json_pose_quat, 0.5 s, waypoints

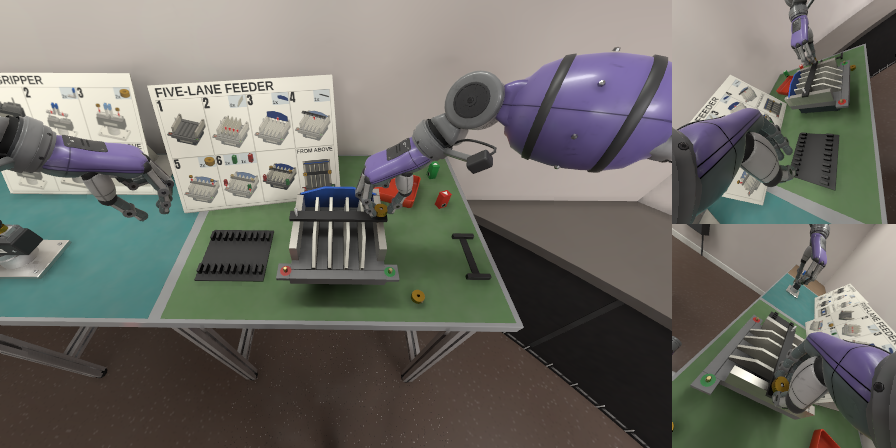R 497 -87 151, 0 -1 -100, 10 100 -2, 18, tips 15 29 124, 24 62 126, 6 62 125, -10 40 62. L 450 305 198, 0 0 -100, -64 77 0, 16, tips 15 -32 124, 24 -62 125, 6 -62 125, -10 -41 65. Base. Head 0 50. Camera 157 0 505, 64 0 -76, 0 -100 0
{"right": {"position": [0.497, -0.087, 0.151], "rotation": [0.001, -0.049, -0.999, 0.008], "gripper": 0.018, "thumb": [0.015, 0.029, 0.124], "index": [0.024, 0.062, 0.126], "middle": [0.006, 0.062, 0.125], "ring": [-0.010, 0.040, 0.062]}, "left": {"position": [0.450, 0.305, 0.198], "rotation": [0.000, 0.341, -0.940, 0.002], "gripper": 0.016, "thumb": [0.015, -0.032, 0.124], "index": [0.024, -0.062, 0.125], "middle": [0.006, -0.062, 0.125], "ring": [-0.010, -0.041, 0.065]}, "base": [0.000, 0.000, 0.000], "head": [-0.002, 0.870]}

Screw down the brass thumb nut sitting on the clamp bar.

{"right": {"position": [0.496, -0.087, 0.150], "rotation": [0.002, -0.399, -0.917, 0.004], "gripper": 0.003, "thumb": [0.017, 0.044, 0.120], "index": [0.022, 0.052, 0.123], "middle": [0.006, 0.054, 0.122], "ring": [-0.010, 0.042, 0.056]}, "left": {"position": [0.450, 0.305, 0.197], "thumb": [0.015, -0.031, 0.124], "index": [0.024, -0.063, 0.125]}}
